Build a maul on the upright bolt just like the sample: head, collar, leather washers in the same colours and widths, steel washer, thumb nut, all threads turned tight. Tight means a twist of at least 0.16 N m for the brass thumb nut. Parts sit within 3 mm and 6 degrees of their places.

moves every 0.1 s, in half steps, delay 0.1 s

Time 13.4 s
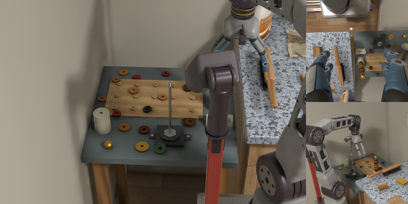C540 R552703535500600500400500506126t518426647i518574647m482574647r482426647e586632447

hold
R491500502t500504500i500496500m500496500r500504500
R480498506t500507500i500493500m500493500r500507500
R459498512t500510500i500490500m500490500r500510500
R435500519t500510500i500490500m500490500r500510500
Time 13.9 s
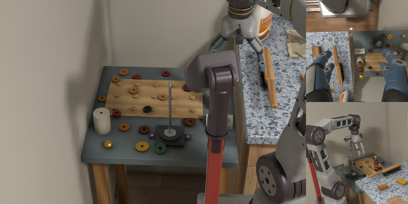C540 R548702536500600500400500506117t518433647i518567647m482567647r482433647e586632450

R415504525t500509500i500490500m500490500r500511500
R409506526t500507500i500489500m500489500r500511500
R409510526t500505500i500489500m500489500r500511500
R409516526t500505500i500489500m500489500r500511500
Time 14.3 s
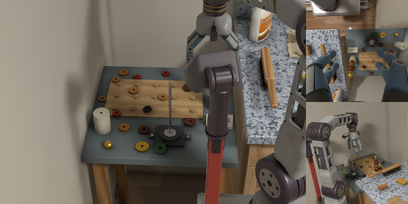C540 R533703540501600500400501506097t518443647i518556647m482556647r482445647e583631459

R408522528496502501500t500506500i500489500m500489500r500511500
R411528526489506502500t500507500i500489500m500489500r500511500
R413534527481512504500t500508500i500496500m500496500r500504500
R417540526474516505500t500509500i500496500m500496500r500504500
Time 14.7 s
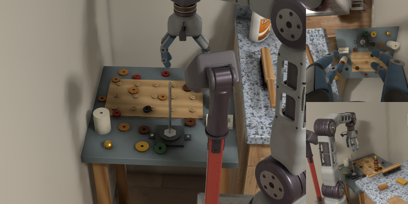C540 R515708545500600495400501509077t518450647i518543647m482543647r482457647e574631473

R417546524470518506500t500509500i500497500m500497500r500503500
R420548522468518508500t500501500i500493499m500493499r500507499
R422552522467520510500t500513498i500475495m500475495r500525495
R424556523467520510500t500502500i500499500m500499500r500501500
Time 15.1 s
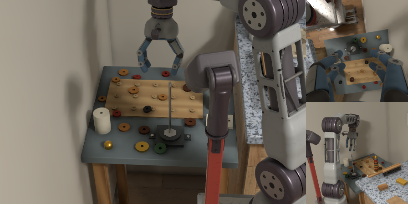C540 R496718550493596471403500523059t518459647i518534646m482534646r482466646e557637495

R425560519469520510500t500508499i500495500m500495500r500505500
R427562517469518512500t500497501i500512502m500512502r500487502
R427564517469518512500t500498500
R429566518470520514500
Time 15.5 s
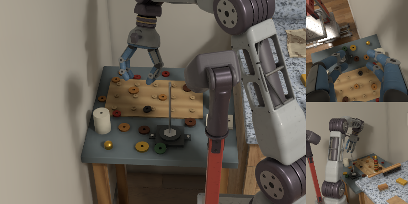C540 R480731553482586453407501536057t518463647i518536647m482536647r482464647e546647511

R431570516470520514500r500497500
R434570515470520516500
R434576513472520517500i500501500m500501500
R436574511472520519500
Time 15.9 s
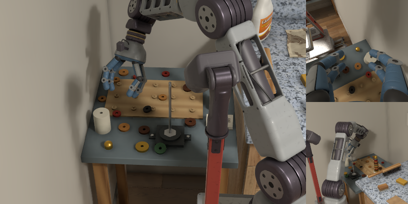C540 R468743555469574441412501547061t518461647i518538647m482538647r482461647e539656521

R441574510472520519500
R449568508474520519500
R462554504478518518500
R477538503483514515500
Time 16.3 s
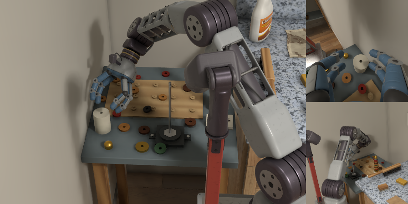C540 R455758557451556433420500559061t518461647i518539647m482539647r482461647e532671534

R489522502490508510500
R496508499495504505500
hold
hold
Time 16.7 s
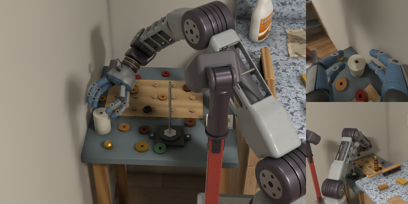C540 R453760557446550432422500563061t518461647i518539647m482539647r482461647e531674536

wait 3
R500514498
R499530496
R499542496
R499544496
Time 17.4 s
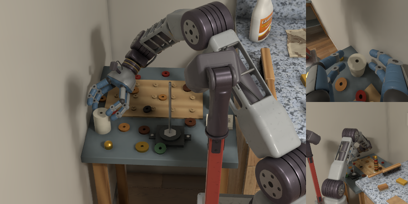C540 R453764556446550432422500563061t518461647i518539647m482539647r482461647e530676537

R498540498
R498532498
R500520500
R500514500
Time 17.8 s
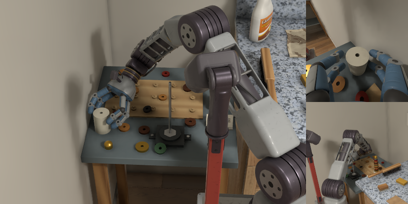C540 R453771556445550432422500563061t518461647i518538647m482539647r482461647e529679539

Ri500502500
R498502502
Rt500502500i500499500m500498500r500502500
R498500500t500505500i500495500m500495500r500505500
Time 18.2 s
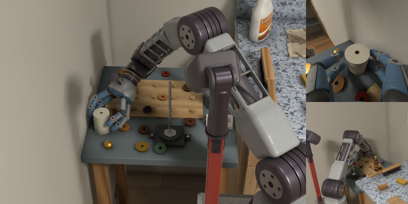C540 R453773556445550432422500563060t518461647i518537647m482539647r482461647e529680540

Rt500509500i500492500m500491500r500509500
Rt500511500i500489500m500489500r500511500
Rt500505500i500497500m500496500r500504500
Rt500504499i500492498m500493498r500508498
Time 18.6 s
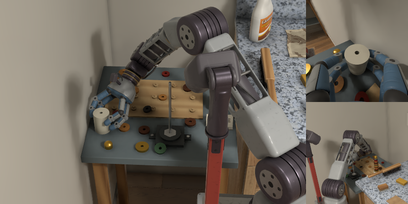C540 R453773556446550432422500563043t518471647i518530647m482531647r482469647e529680539

Rt500509497i500483495m500484495r500517495
Rt500516494i500474491m500474491r500527491
Rt500516495i500475492r500527491
hold
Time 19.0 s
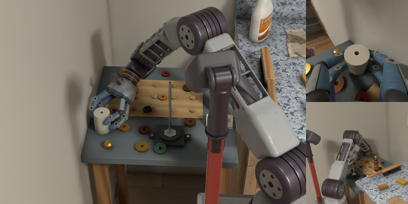C540 R453773556446550432422500563038t518473646i518527646m482529646r482470646e529680539

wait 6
R500494500
R500484500
R502470500
R506460499
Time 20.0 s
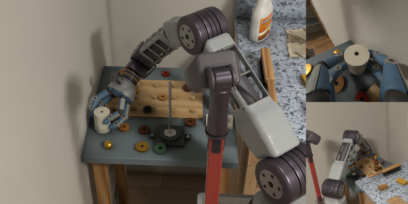C540 R453771556446550432422500563038t518473646i518527646m482529646r482470646e529678539

R519446496500496500500
R535434491500492500500
R550422484500486500500
R562414478500482500500
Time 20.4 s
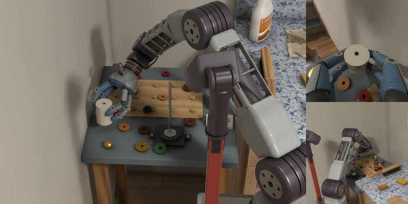C540 R458759555448550431420500560038t519473646i518527646m482529646r482470646e534670535

R570410478500478498500
R574412477500478498500
R574414477500478500500
R575416475498478500500
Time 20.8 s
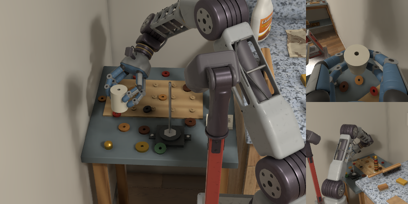C540 R470744551457550425413500550038t519473646i518527646m482529646r482470646e540662530

R575418475498478500500
R577416475500478500500
R579418474500478500500
R579424474498478500500
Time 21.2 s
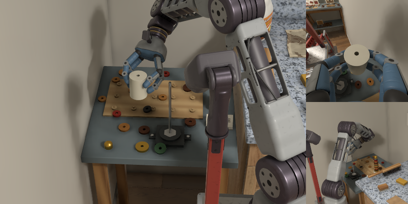C540 R486727545468550420407500537038t519473646i518527646m482529646r482470646e548653522

R577436473498482500500
R570450478500486500500
R550478484
R526502491
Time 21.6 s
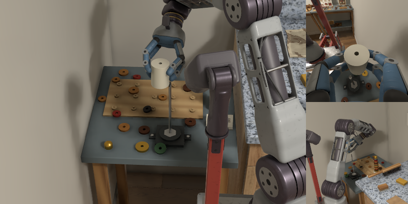C540 R503713540478550416403499524038t519473646i518527646m482529646r482470646e556645514

R511508496
hold
hold
hold
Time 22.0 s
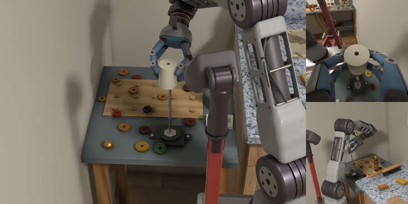C540 R505714539479550416403500524038t519473646i518527646m482529646r482470646e557645513

R500500500
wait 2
R503500517500500498500
R506500532503500496500
R509500537
R507500526504500499500
